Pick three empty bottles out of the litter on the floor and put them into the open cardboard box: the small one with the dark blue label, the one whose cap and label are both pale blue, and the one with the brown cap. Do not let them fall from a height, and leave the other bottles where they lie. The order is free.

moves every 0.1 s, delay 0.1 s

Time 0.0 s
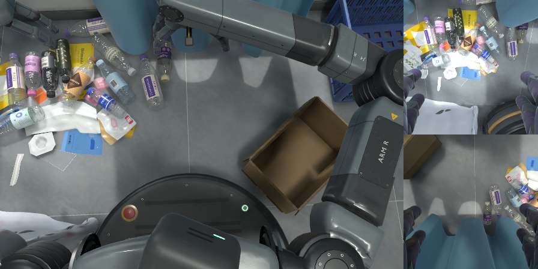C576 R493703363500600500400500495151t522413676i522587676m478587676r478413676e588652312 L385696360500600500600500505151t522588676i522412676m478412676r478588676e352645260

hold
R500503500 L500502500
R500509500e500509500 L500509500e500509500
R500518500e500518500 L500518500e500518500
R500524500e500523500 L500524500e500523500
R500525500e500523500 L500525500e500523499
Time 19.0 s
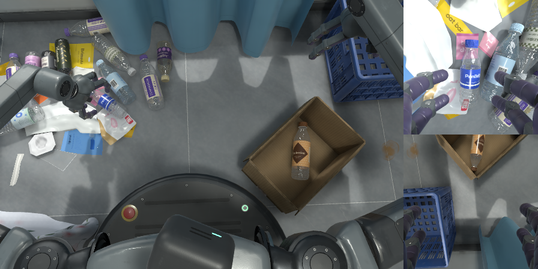C576 R598719368500600500400500495151t522413676i522587676m478587676r478413676e632669266 L405795358513597521551475582072t522546676i522455676m478455676r478545676e353685258

L501511502t500495500i500505500m500505500r500495500
L502522505499500501500e507506513
L503529506t500495500i500505500m500505500r500495500
L504530507t500498500
L504528505t500494500i500509499m500509499r500491499
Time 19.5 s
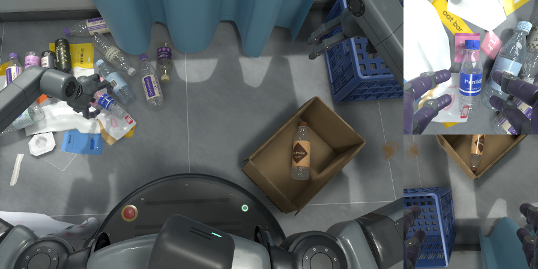C576 R598719368500600500400500495151t522413676i522587676m478587676r478413676e632669266 L406802359513597520552476582063t522541676i522459676m478459676r478541676e356688263

L503523505t500499500i500502500m500502500r500498500
L502517503t500495499i500506499m500506499r500494499
L502513502t500501501i500497501m500497501r500503501
L500507501t500501500
hold
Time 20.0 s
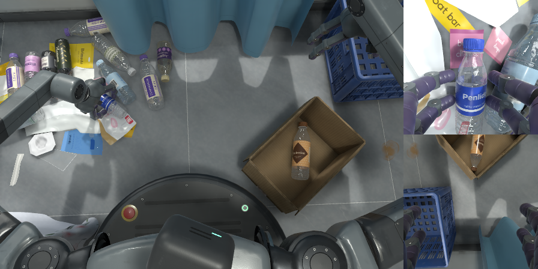C576 R598719368500600500400500495151t522413676i522587676m478587676r478413676e632669266 L407815362512597520552476582051t522536675i522466675m478466675r478534675e360694268

Lt500501500i500498500r500502500
hold
hold
hold
Lt500496500i500505500m500505500r500496500
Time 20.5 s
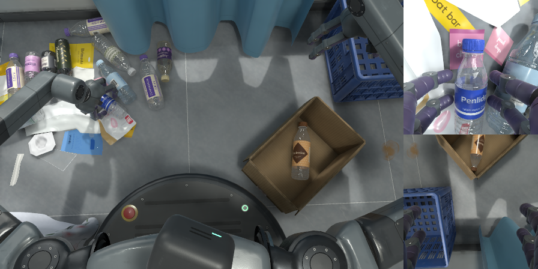C576 R598719368500600500400500495151t522413676i522587676m478587676r478413676e632669266 L407816362512597521552476582057t522538676i522462676m478462676r478538676e360694268

Lt500495500r500495500
Lt500495500i500505500m500506500r500495500
Lt500495500i500505500m500506500r500495500
Lt500495500i500505500m500501500r500495500
Lt500500499i500501500r500499500
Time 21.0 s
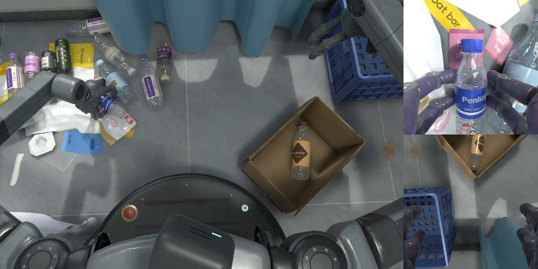C576 R598719368500600500400500495151t522413676i522587676m478587676r478413676e632669266 L407816362512597521552476582046t522532676i522467676m478467677r478533676e360694268

Lt500497499i500505499m500506498r500495499
L500500500t500494498i500510497m500512497r500491498
L500498500t500491498i500514496m500515496r500487496
L499486498500499499500
L497471495i500511497
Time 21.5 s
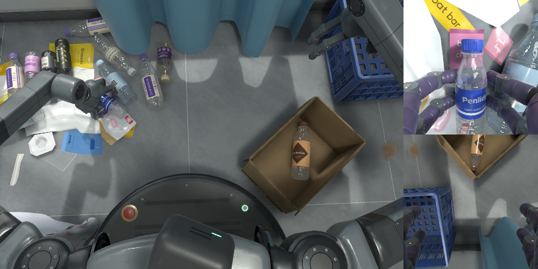C576 R598719368500600500400500495151t522413676i522587676m478587676r478413676e632669266 L407816362512597520552476582043t522531676i522469676m478469676r478532676e360694268

L498459491
L503455488500502500500i500511497
L517457485500504501500
L531462483499506502500
L540470482498508502500e500489505
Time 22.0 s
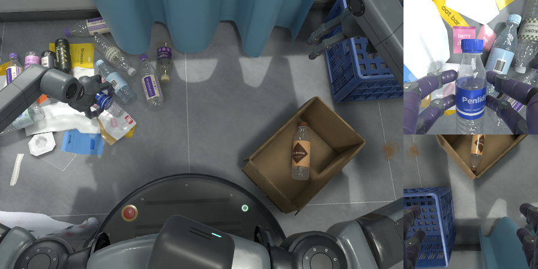C576 R598719368500600500400500495151t522413676i522587676m478587676r478413676e632669266 L411793355513597521554475580042t522531675i522470676m478469676r478531675e353685259

L545475482498509502500
L548478482498509502500
L548479483498508502500
L547479483499508502500
L547479483499509502500
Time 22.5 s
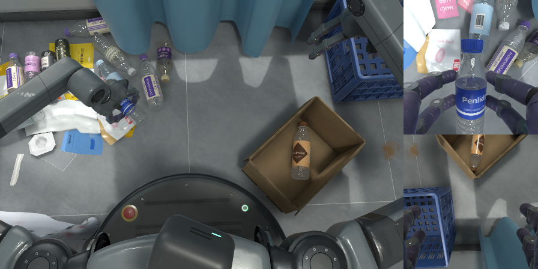C576 R598719368500600500400500495151t522413676i522587676m478587676r478413676e632669266 L436780346512598517567479571042t522531675i522470676m478469676r478531675e355682264

L547479483499509502500
L547479483499509502500
L547480483498509502500e518498528
L547479483498508501500e520496529
L547479483499508501500
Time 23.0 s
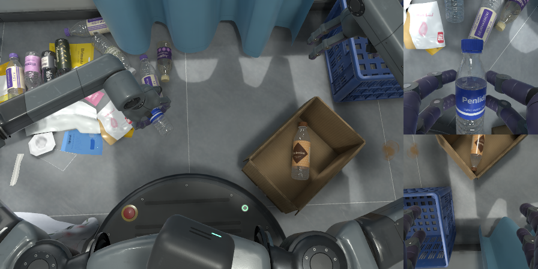C576 R598719368500600500400500495151t522413676i522587676m478587676r478413676e632669266 L459770338511598514578483561042t522531675i522470676m478469676r478531675e362682277

L547480482499509501500
L547481482499509502500
L548482483499509502500
L549484483499509501500
L548486482499509501500
